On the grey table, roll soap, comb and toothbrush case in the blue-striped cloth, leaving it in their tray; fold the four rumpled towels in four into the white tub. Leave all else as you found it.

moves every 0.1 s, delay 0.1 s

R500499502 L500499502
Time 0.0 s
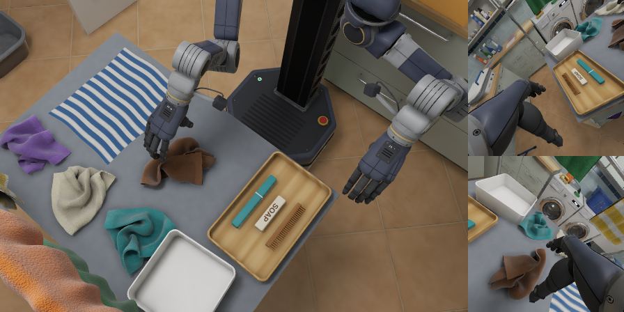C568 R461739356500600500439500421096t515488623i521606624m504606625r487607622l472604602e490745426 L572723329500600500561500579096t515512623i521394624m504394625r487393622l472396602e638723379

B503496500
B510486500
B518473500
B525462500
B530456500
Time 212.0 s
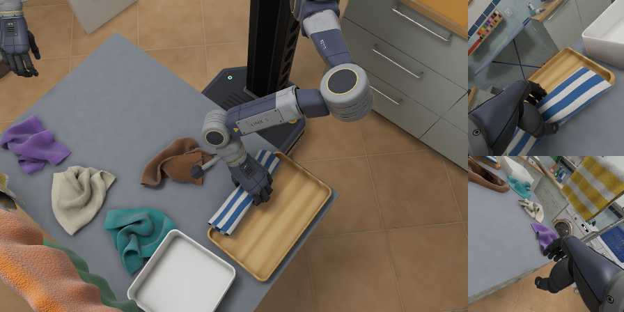C568 R354749421501599486507486401050t515515625i521579625m504579626r488580622l473582609e401733499 L508764329502600498426503567051t516489624i521422625m504423626r487426622l472427610e556679356

L510501493
L510502493500501500500
L511502493
L510502493
L509503494500501501500
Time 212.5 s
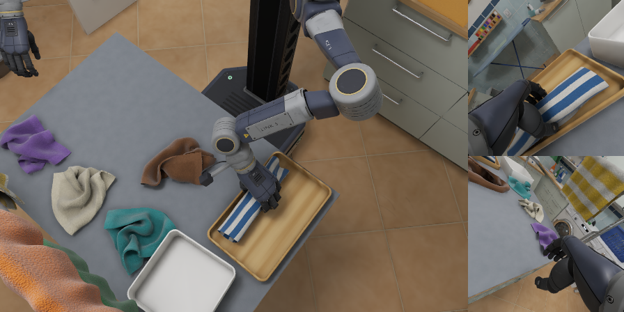C568 R354749421501599486507486401050t515515625i521579625m504579626r488580622l473582609e401733499 L514766324502600498427503568051t516489624i521422625m504423626r487426622l472427610e560679357

L508503495
L508504495
L508504495
L508504495501501501500
L508503495
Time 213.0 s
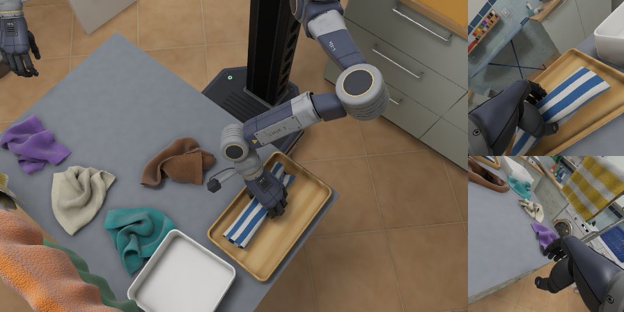C568 R354749421501599486507486401050t515515625i521579625m504579626r488580622l473582609e401733499 L518768321501600498428502569051t516489624i521422625m504423626r487426622l472427610e564681357

L508503495
L507502496e502498501
L506501496500500501500
L506500496
L507500496
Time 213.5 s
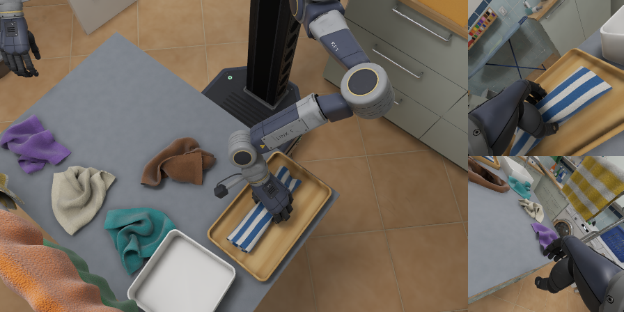C568 R354749421501599486507486401050t515515625i521579625m504579626r488580622l473582609e401734499 L521770318500600499428501570051t516489624i521422625m504423626r487426622l472427610e567681358

L507501496501500500500
L507501496501500501500
L506501497
L505501498
L504501498
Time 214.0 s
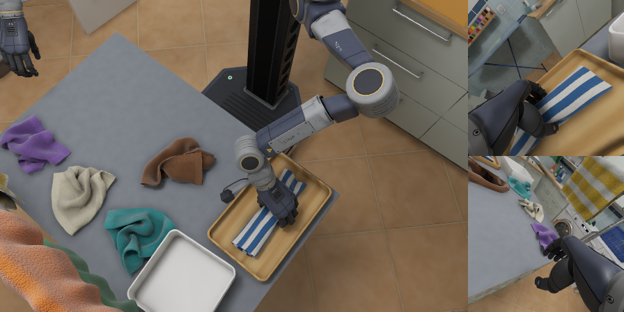C568 R354749421501599486507486401050t515515625i521579625m504579626r488580622l473582609e401734499 L525771316500600500428500570051t516489624i521422625m504423626r487426622l472427610e570681359

L503501498
hold
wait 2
Lt500480498i499510499l500499500
Lt499489500i500502501m500499500r500495500l500493500
Lt499503501i500491501m500488500r501486500l500483499
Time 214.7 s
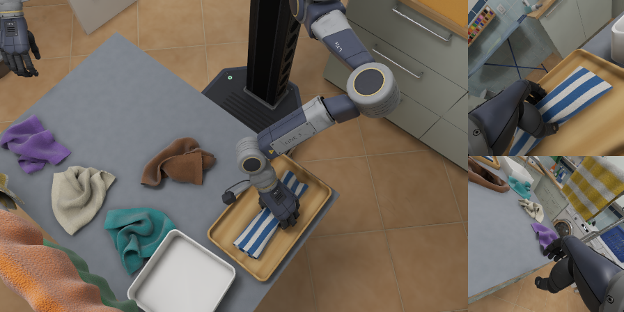C568 R354749421501599486507486401050t515515625i521579625m504579626r488580622l473582609e401734499 L525771315500600500428500570051t516489625i521422625m504423626r487426622l472427610e570682359

Lt499512500i500485500m500483500r501485500l500481498
Lt499514499i500486499m500486499r500485499l501488498
Li500492499
L501500501t500503500i500498500l500498499
Ll500498499
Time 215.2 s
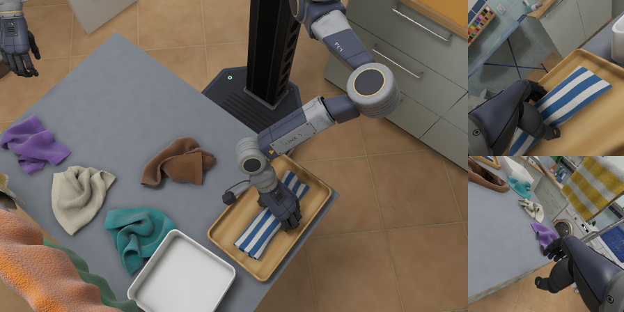C568 R354749421501599486507486401050t515515625i521579625m504579626r488580622l473582609e401734499 L525771315499600500428499570080t515501624i521405625m504406625r487407622l472406608e570682359

Lt500499500i500501500
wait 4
L500499501
hold
L500500501
hold
hold
L500493500
L500486501
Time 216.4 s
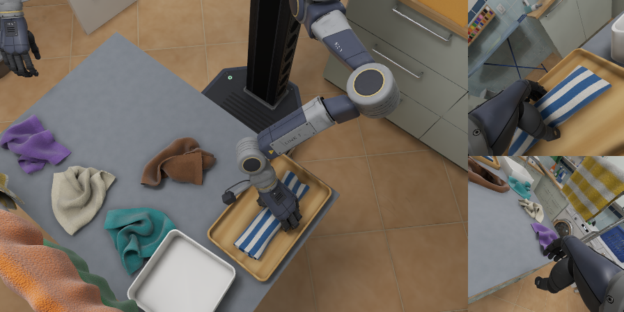C568 R354749421501599486507486401050t515515625i521579625m504579626r488580622l473582609e401734499 L525771315499600500428499570080t515500624i521406626m504405625r487405621l473407608e570682359

L501483501e500488502
L501483501
L501483501
L501484501e505499502
L501484500500501500500e509505502
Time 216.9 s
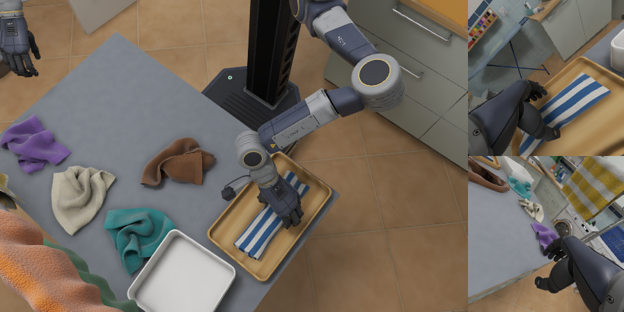C568 R354749421501599486507486401050t515515625i521579625m504579626r488580622l473582609e401733499 L525762315499600500428500570080t515500624i521406626m504405625r487405621l473407608e571677360

L500484502e510507502
L499484504500504500500e508506502
L497485506500507500500e508502503
L495486509500511500500e510501504
L495487511500515500500e512505505
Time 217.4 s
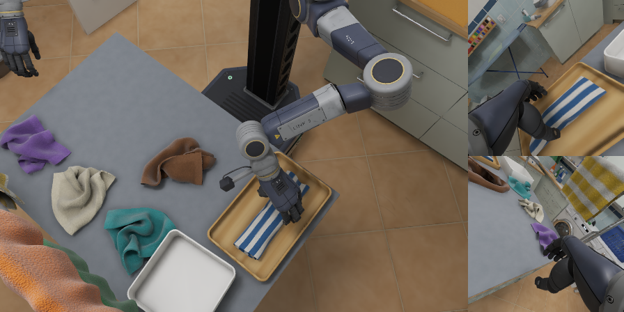C568 R354749421501599486507486401050t515515625i521579625m504579626r488580622l473582609e401733499 L524754317500600500434500575080t515500624i521406626m504405625r487405621l473407608e577678362

L494489512500516500500
L494490513500516500500
L493490513500516500500
L493490513500516500500e511501506
L494490512500516501500e514507507
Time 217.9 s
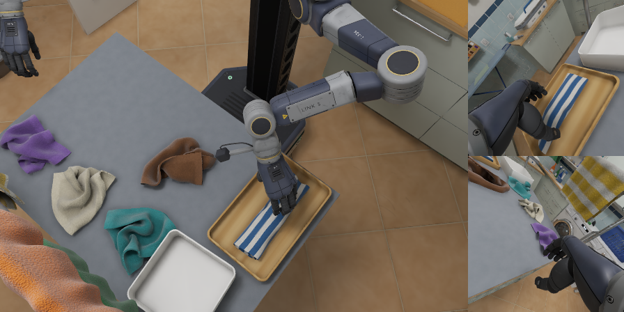C568 R354749421501599486507486401050t515515625i521579625m504579626r488580622l473582609e401733499 L520748324500600500460500591080t515500624i521406626m504405625r487405621l473407608e583677365

L494491512500515501500e513504507
L494491512500515500500
L494491511500514500500
L496494507500509500500
hold
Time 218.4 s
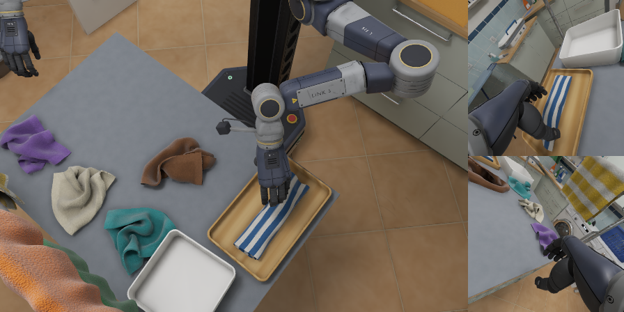C568 R354749421501599486507486401050t515515625i521579625m504579626r488580622l473582609e401733499 L517743329500600500486500599080t515500624i521406626m504405625r487405621l473407608e590678369

hold
hold
hold
L496500508496505501500t500496500i500504500m500505501r500505500l499505501
L491500515491509502500t500488500i500511500m500513501r500512500l499513501
L489500517489511503500t500488500i500511500r500512500l500512501
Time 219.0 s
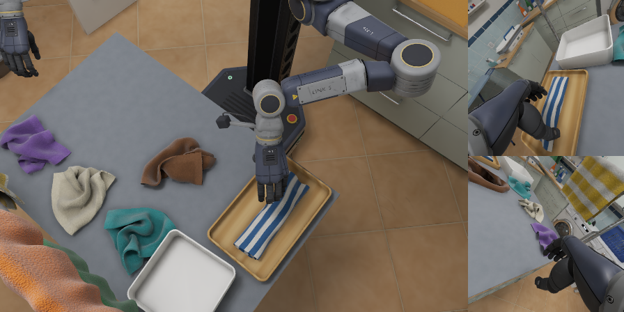C568 R354749421501599486507486401050t515515625i521579625m504579626r488580622l473582609e401733499 L515744331499600496492504600074t515498624i521409626m504408625r487408621l473411609e590678370

L489500517489512503500t500489500i500511500m500512500r500512500l500508499
L489501517489512503500t500490500i500512500m500513500r500512500l500509499e502504501
L489501517489511503500t500490500i500512500m500513500r500512500l500510500
L489501517489511503500t500490500i500512500m500506500r500510500l500505500
L489501517489511503500t500491500i500506500m500506499r500505500l500503500
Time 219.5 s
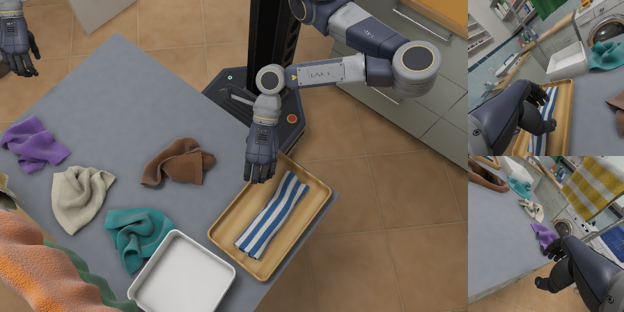C568 R354749421501599486507486401050t515515625i521579625m504579626r488580622l473582609e401733499 L508744339491597476513525596036t515480624i521428626m504430626r487429622l473429609e592681371

L489501517489511503500t500498499i500503499r500503500
L489501517489511503500t501487497i500508498m501507498e500512498
L489501516489512503500t500497500i500502500m500501500e498511499
L488502516489512503500t501488497i500506499m500502499e499513498
Re500499498 L488503516489511503500t499504501i500496501m500498501e498516497
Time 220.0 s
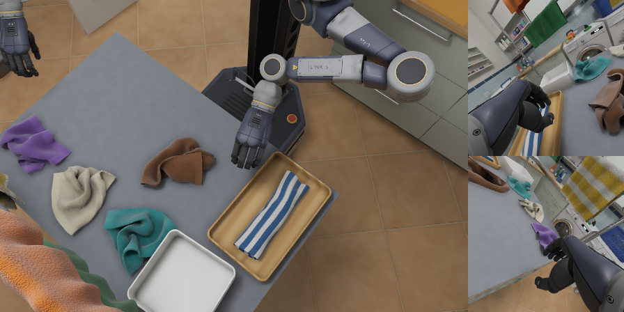C568 R354749421501599486507486401050t515515625i521579625m504579626r488580622l473582609e401734499 L501744348479589459531545584018t515469623i521437625m504435625r487433622l473431609e593687370

Re500500498 L488505516489511504500e497519498
L487506515489512504500
L486508515489512504500t500503501i500499500
L484510515490512505500
L483513514491512506500e493522499
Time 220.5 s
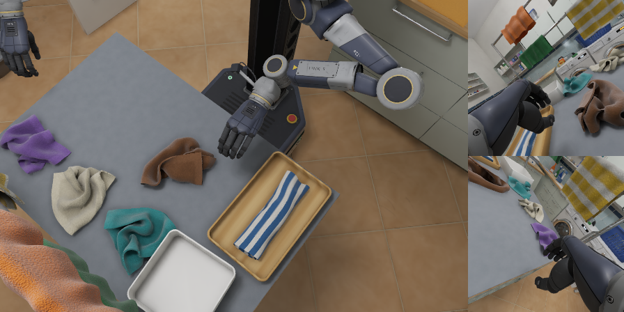C568 R354749421501599486507486401050t515515625i521579625m504579626r488580622l473582609e401733499 L493748355463578449543563565024t515473624i521434625m504434625r487433622l473431609e592697369

L482517513491512507500e490523498
L481519513491511507500e487524496
L483518511493510507500e487520496
L487514509494509505500
L493508506497505503500
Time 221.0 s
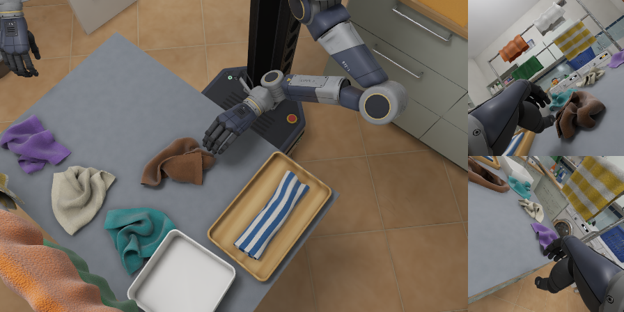C568 R354750421501599486507486401050t515515625i521579625m504579626r488580622l473582609e401734499 L482757362444564447546577545024t515473624i521434625m504434625r487433622l473431609e586710368

hold
hold
hold
hold
L497501496
L492504493
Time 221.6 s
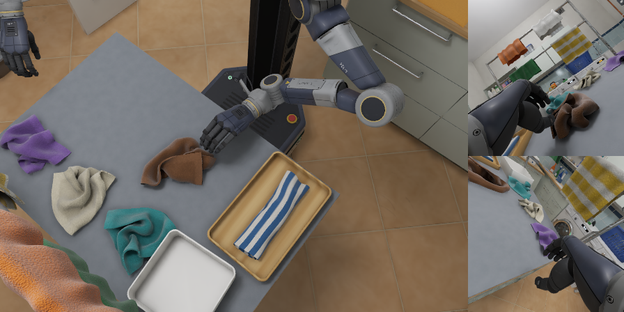C568 R354749421501599486507486401050t515515625i521579625m504579626r488580622l473582609e401734499 L481758363442562448546578542024t515473624i521434625m504434625r487433622l473431609e585712368

L490505492
L490505492
L490503492
L491503492
L491503492
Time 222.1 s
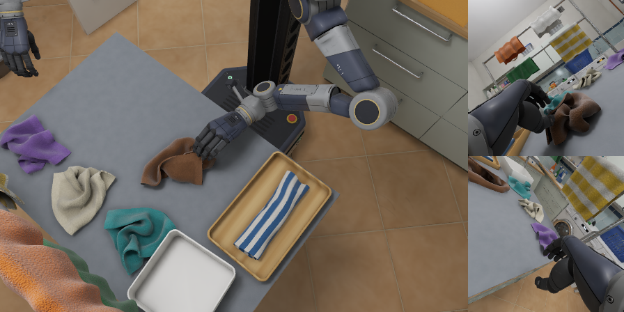C568 R353749421501599486507486401050t515515625i521579625m504579626r488580622l473582609e401734499 L475760358442562448546578542024t515473624i521434625m504434625r487433622l473431609e581714366

L492502492
L496500495
hold
hold
L501500501
hold
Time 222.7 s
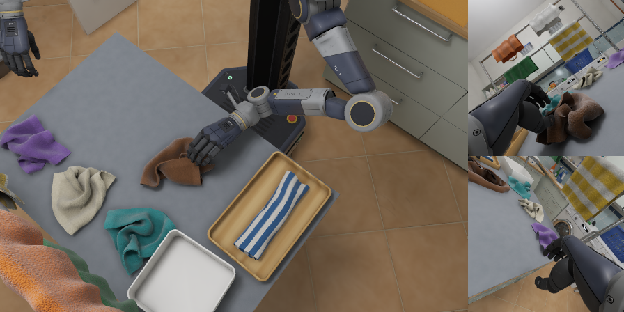C568 R354749421501599486507486401050t515515625i521579625m504579626r488580622l473582609e401734499 L472761355442562448546578542024t515473624i521434625m504434625r487433622l473431609e579715365

L500498500
L499494499
L498493498
L496495496e495495496
L495498495
L495499494
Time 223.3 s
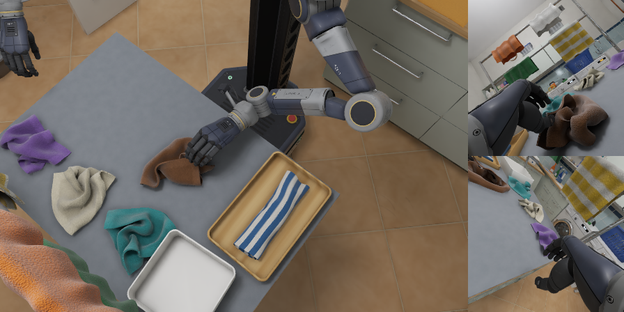C568 R354749421501599486507486401050t515515625i521579625m504579626r488580622l473582609e401733499 L471759354442562448546578542024t515473624i521434625m504434625r487433622l473431609e578714365

L496499496
hold
L501499500
hold
hold
hold
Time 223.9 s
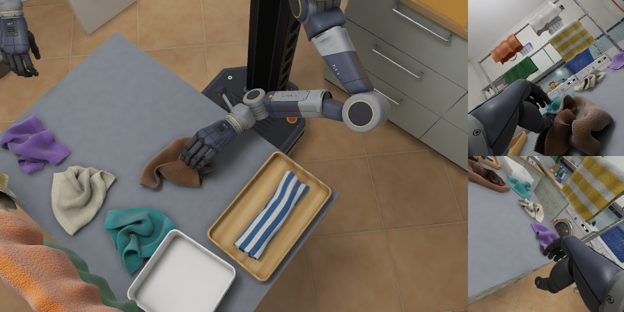C568 R354749421501599486507486401050t515515625i521579625m504579626r488580622l473582609e401733499 L469759352442562448546578542024t515473624i521434625m504434625r487433622l473431609e577714364

Lt500495500i500504500m500505500r500505500l500505500
hold
Lt500495500i500504500m500505500r500505500l500505500
Lt500495500i500505500m500505500r500505500l500505500
Lt500496500m500505500r500505500l500505500
Lt500496500i500505500m500505500r500505500l500505500
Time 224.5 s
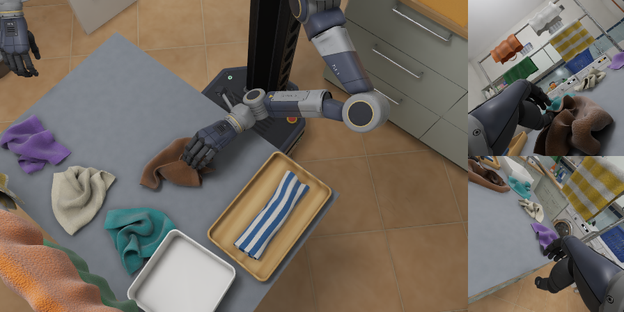C568 R354749421501599486507486401050t515515625i521579625m504579626r488580622l473582609e401733499 L469759352442562448546578542010t515466624i521440625m504441626r487440622l472438609e577714364

Lt500495500i500505500m500505500r500505500l500505500
Lt500495500i500505500m500505500r500505500l500505500
Lt500495500i500505500m500506500r500505500l500505500
Lt500494500i500506500m500506500r500506500l500505500
Lt500493499i500506499m500506499r500506500l500505500
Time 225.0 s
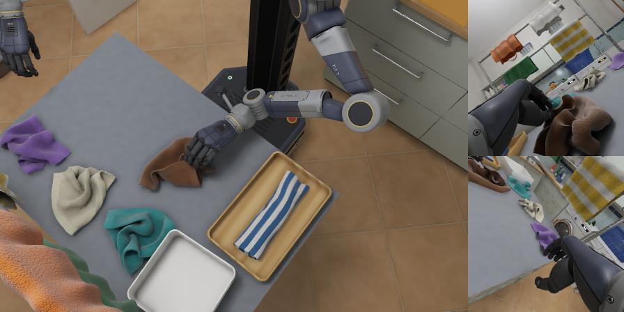C568 R354749421501599486507486401050t515515625i521579625m504579626r488580622l473582609e401733499 L469759352442562448546578542000t515462625i521446626m504448626r487448622l472446609e577714364

Lt500492498i500506498m500503498l500504500
Lt502480493i499511496m501507496
Lt503468485i498517492m501510494
Lt505461479i497521490m501513493
hold
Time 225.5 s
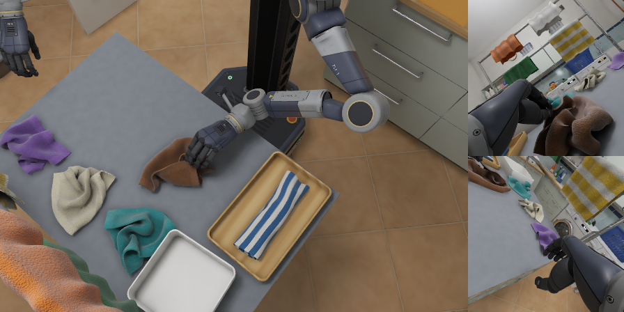C568 R354749421501599486507486401050t515515625i521579625m504579626r488580622l473582609e401733499 L469759352442562448546578542000t513460625i518447626m504450626r487453622l472451609e577714364

hold
Lt505463480
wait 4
L500494501
L499487501500500499500
L498481500501500498500
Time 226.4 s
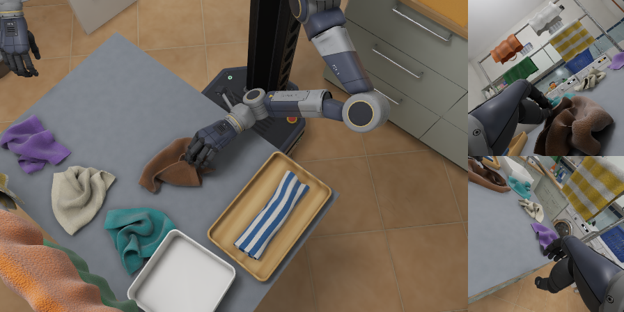C568 R354749421501599486507486401050t515515625i521579625m504579626r488580622l473582609e401733499 L469758352442562448546578542000t516459625i521448626m507449626r487453622l472451609e577713364

L498477501e500483495
L498476501501500499500
L498476501501500499500
L497476501501500498500
L498477501501500498500e497479495
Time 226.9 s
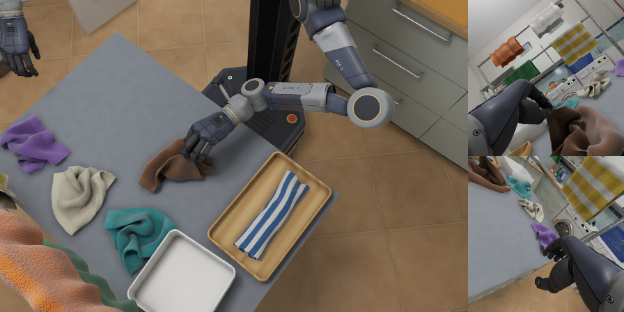C568 R354749421501599486507486401050t515515625i521579625m504579626r488580622l473582609e401733499 L467747352444565449548576544000t516459625i521448626m507449627r487453622l472451609e577705362

L498479502501500499500
L499483501501500500500
L500490501
L501496501500500500500
hold
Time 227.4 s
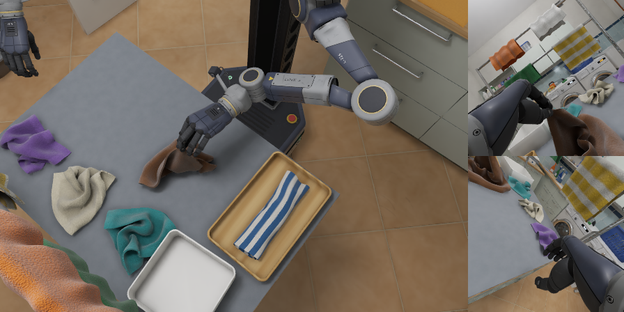C568 R353749421501599486507486401050t515515625i521579625m504579626r488580622l473582609e401733499 L466737352445567450549574545000t516459625i521448626m507449627r487453622l472451609e576698361

hold
hold
hold
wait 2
Le504510503
Le511522507
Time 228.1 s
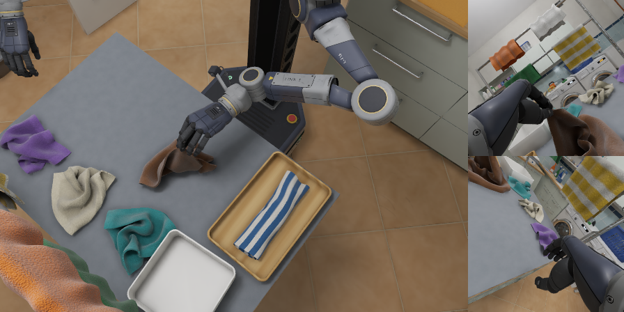C568 R354749421501599486507486401050t515515625i521579625m504579626r488580622l473582609e401733499 L466737352445567450549574545000t516459625i521448626m507449627r487453622l472451609e576697361

Le513528510
L501499500e512530512
R503497500500501499500 L500496500e508524510
R511494497499504494500 L498489502501500499500e500505501
R518490494498506489500 L496480503
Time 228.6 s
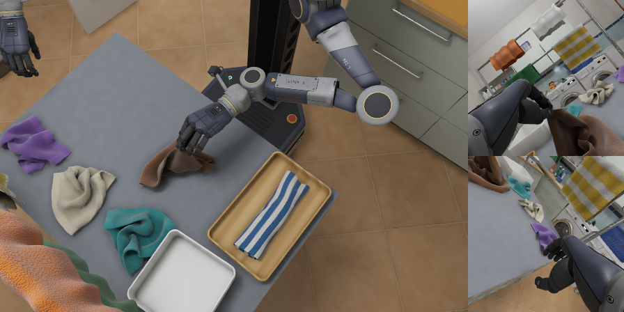C568 R354749421502599486506486401050t515515625i521579625m504579626r488580622l473582609e401734499 L466737352445567450550574545000t516459625i521448626m507449627r487453622l472451609e582711366

R522488493498508486500 L494476504502500498500
R523487493498509486500 L494475505
R524487492498509486500 L494474505501500498500e487476490
R524488492498508485500 L495473504501500498500e488472491
R524488493498508485500 L495474504502500498500e488472493
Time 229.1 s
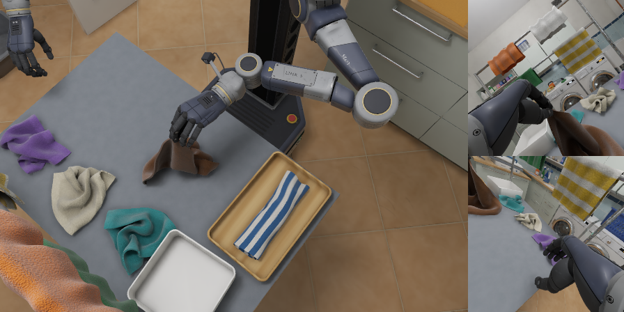C568 R366743417523595481488483402050t515515625i521579625m504579626r488580622l473582609e403737498 L463725354447570452552571547000t516459625i521448626m507449627r487453622l472451609e577701361

R525489493498508485500 L494474504e489475494
R526490492498508485500e503504498 L494474504501500499500e491478496
R526491492497508485500e509511500 L495474504501500498500e492484497
R527492492496508485500 L496474504502500498500e493484498
R529493491496507485500 L496474503e494481499
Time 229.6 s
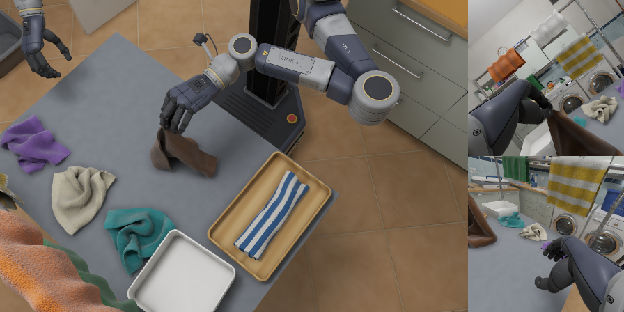C568 R380737412545585472468486406050t515515625i521579625m504579626r488580622l473582609e407742498 L459711356450574454554568549000t516459625i521448626m507449627r487453622l472451609e572689359

R530494491496507485500 L496474503501500499500e494479500
R530495491496507485500 L496474504501500498500
R531497491495506485500 L496474504501500499500e492490499
R532498490495506485500 L497474504501500499500e491500497
R532498489495506485500 L497475503501500499500e489502497
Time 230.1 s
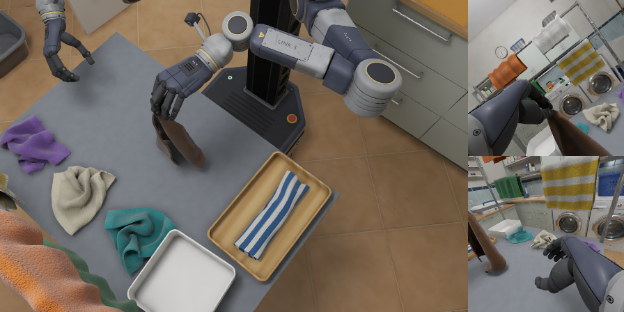C568 R397734406562566459453490412050t515515625i521579625m504579626r488580622l473582609e417751497 L457697357452576456556565551000t516459625i521448626m507449627r487453622l472451609e568679359

R533499490494505485500 L497475503501500499500e487504496
R534500490494505485500 L497474503501500499500e485504496
R532499491495505486500 L498475503501500499500e485502497
R527499492496505488500 L498479503501500499500
R521500494497504491500 L498485503501500499500
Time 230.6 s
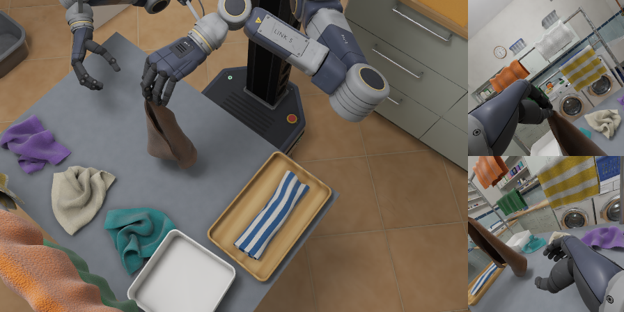C568 R415733400573543446442497419050t515515625i521579625m504579626r488580622l473582609e433761496 L455683359454578458558562553000t516459625i521448626m507449627r487453622l472451609e561680357

R511500498498502495500 L500492502
R503499500
R500499501
hold
hold
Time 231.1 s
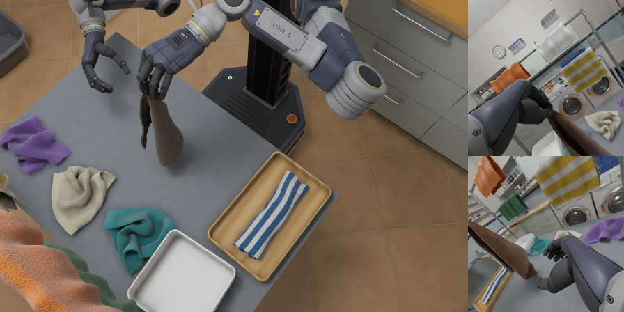C568 R420732398574534442438500421050t515515625i521579625m504579626r488580622l473582609e439763495 L454680359454579459558561553000t516459625i521448626m507449627r487453622l472451609e559678357

hold
R500500501
hold
R500500501
hold
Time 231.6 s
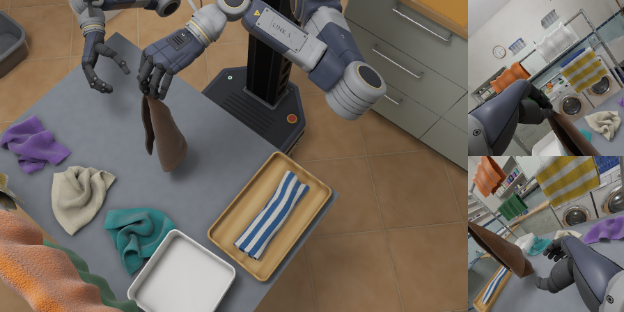C568 R420732398574535442439500421050t515515625i521579625m504579626r488580622l473582609e439763495 L454680359454579459558561553000t516459625i521448626m507449627r487453622l472451609e559678357

hold
hold
hold
hold
hold
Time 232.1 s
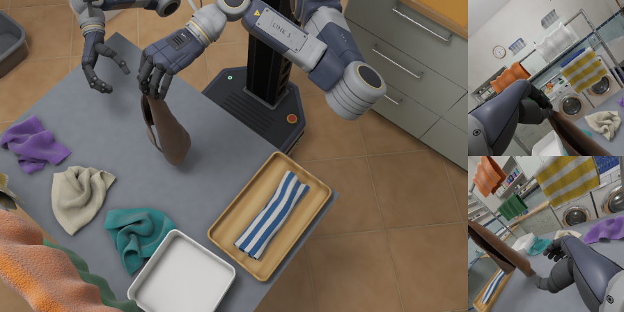C568 R420732398574535442439500421050t515515625i521579625m504579626r488580622l473582609e439763495 L454680359454579459558561553000t516459625i521448626m507449627r487453622l472451609e559678357

hold
hold
hold
hold
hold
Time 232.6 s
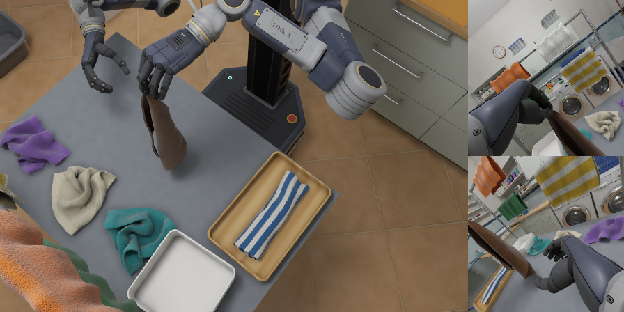C568 R420732398574535442439500421050t515515625i521579625m504579626r488580622l473582609e439763495 L454680359454579459558561553000t516459625i521448626m507449627r487453622l472451609e559678357

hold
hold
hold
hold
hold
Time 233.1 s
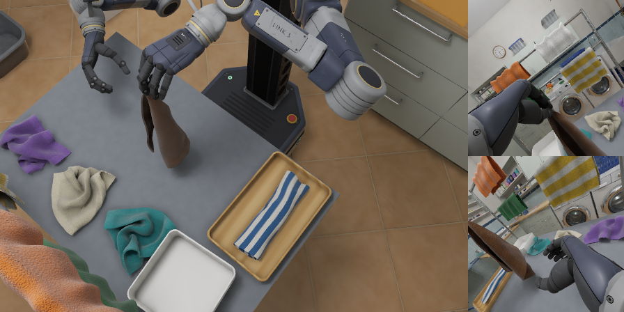C568 R420732398574535442439500421050t515515625i521579625m504579626r488580622l473582609e439763495 L454680359454579459558561553000t516459625i521448626m507449627r487453622l472451609e559678357

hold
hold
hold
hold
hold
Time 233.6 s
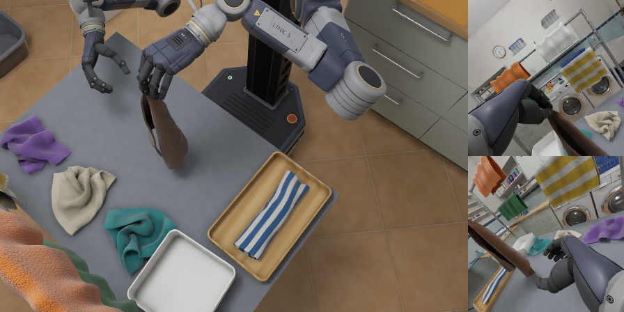C568 R420732398574535442439500421050t515515625i521579625m504579626r488580622l473582609e439763495 L454680359454579459558561553000t516459625i521448626m507449627r487453622l472451609e559678357

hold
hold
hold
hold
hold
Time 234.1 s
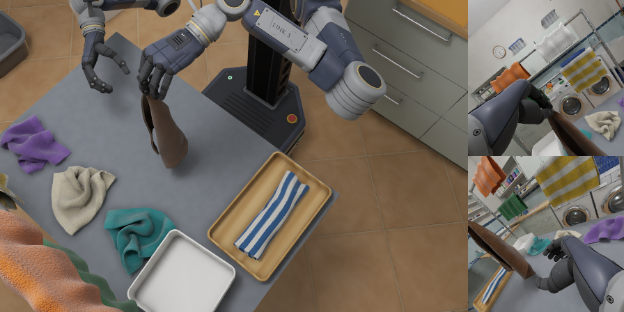C568 R420732398574535442439500421050t515515625i521579625m504579626r488580622l473582609e439763495 L454680359454579459558561553000t516459625i521448626m507449627r487453622l472451609e559678357

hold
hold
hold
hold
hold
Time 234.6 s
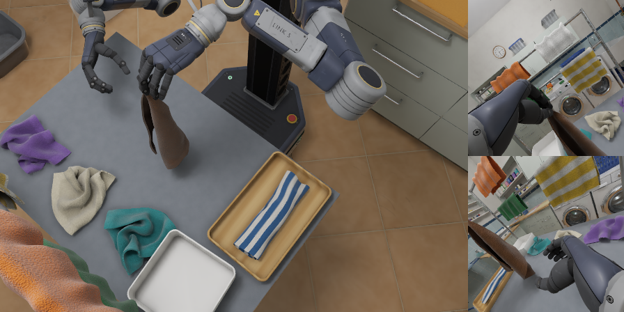C568 R420732398574535442439500421050t515515625i521579625m504579626r488580622l473582609e439763495 L454680359454579459558561553000t516459625i521448626m507449627r487453622l472451609e559678357

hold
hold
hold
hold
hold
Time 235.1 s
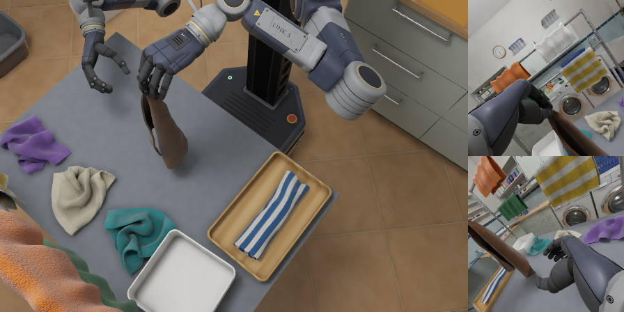C568 R420732398574535442439500421050t515515625i521579625m504579626r488580622l473582609e439763495 L454680359454579459558561553000t516459625i521448626m507449627r487453622l472451609e559678357

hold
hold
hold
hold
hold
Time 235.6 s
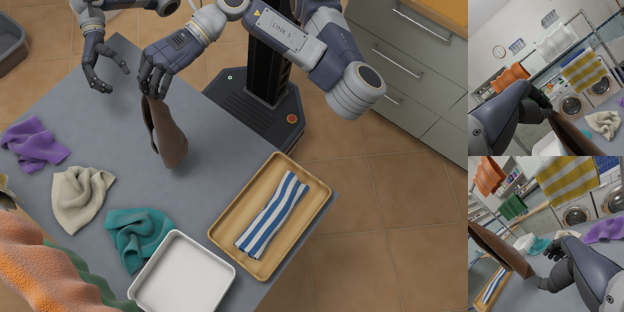C568 R420732398574535442439500421050t515515625i521579625m504579626r488580622l473582609e439763495 L454680359454579459558561553000t516459625i521448626m507449627r487453622l472451609e559678357

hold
R500501499499496499500t500505500i500495500m500495500r500495500l500495500 L501499503500507500500
R499502496499493497500 L503498504500514500500
R498502494499492497500t500505500i500498500m500499500 L504498504500517500500
R498501494498492497500t501514497i500494499m500497499 L504497504500517500500
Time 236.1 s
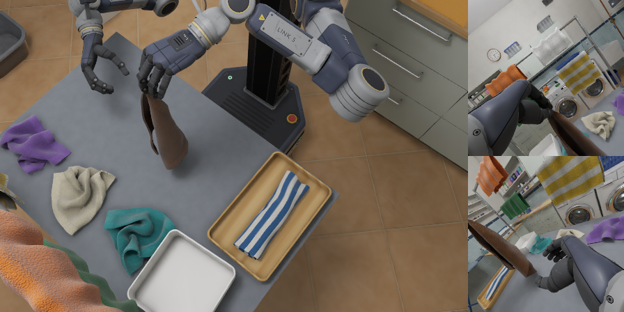C568 R420733397578533446443500418043t515518625i521576625m504575626r488577622l473578609e437762495 L455679360451579464564561547000t516459625i521448626m508449627r487453622l472451609e563682357

R498501495498492497500t500500499i500499500m500499500 L504497504500517500500e519516504
R498502496498492497500t500497500m500499500 L503498505500517500500
R498502496499492497500 L503497505500517500500
R498501495499492497500 L503497505500517500500
R498501495498492497500 L503498504500516500500
